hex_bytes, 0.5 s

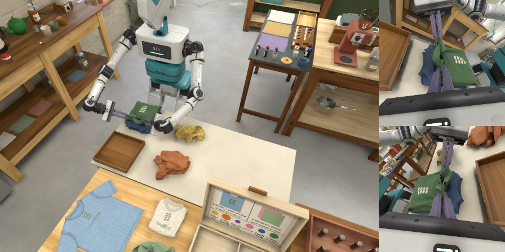R -383 1146 1038, 85 52 9, -28 59 -76, 6. L -278 1146 1000, -59 53 61, 27 -59 76, 6. Base. Camera 2018, 0 76 64, 100 0 0

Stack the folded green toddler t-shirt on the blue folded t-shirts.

8027FD7FD800800800C738057F97F7800800800D63800800800
